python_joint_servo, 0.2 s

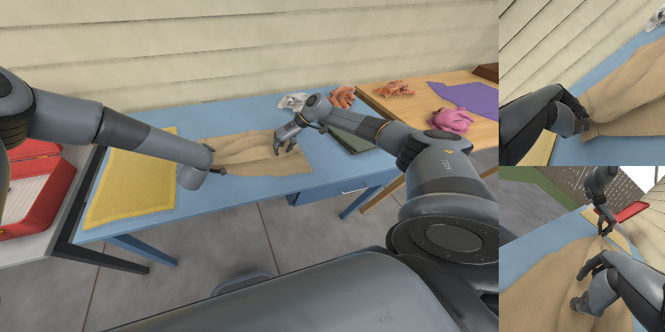R joints 50 65 -64 63 -53 70 85, 575 -281 863, -1 1 -100, 4 100 1, 20, tips 17 21 124, 26 71 125, 6 43 74, -13 40 67. L joints 106 33 -124 102 -152 58 -49, 602 56 857, 38 0 -93, -93 -1 -38, 0, tips 17 -41 124, 24 -57 126, 6 -58 126, -13 -49 121. Torso joints 642. Base. Head -14 52. Camera 124 -19 1391, 60 -15 -78, -25 -97 0
right.servo_j([0.878, 1.139, -1.122, 1.106, -0.920, 1.220, 1.490])
right.gripper.move(0.020)
right.move_thumb(0.017, 0.021, 0.124)
right.move_index(0.026, 0.071, 0.125)
right.move_middle(0.006, 0.043, 0.074)
right.move_ring(-0.013, 0.040, 0.067)
left.servo_j([1.850, 0.578, -2.168, 1.781, -2.652, 1.013, -0.852])
left.gripper.move(0.000)
left.move_thumb(0.017, -0.041, 0.124)
left.move_index(0.024, -0.057, 0.126)
left.move_middle(0.006, -0.058, 0.126)
left.move_ring(-0.013, -0.049, 0.121)
torso.move(0.642)
base.move(0.000, 0.000, 0.000)
head.move(-0.250, 0.901)

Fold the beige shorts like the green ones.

right.servo_j([0.874, 1.134, -1.123, 1.103, -0.920, 1.212, 1.490])
right.gripper.move(0.019)
right.move_index(0.026, 0.070, 0.125)
left.move_thumb(0.021, -0.071, 0.109)
left.move_index(0.022, -0.037, 0.117)
left.move_middle(0.006, -0.046, 0.120)
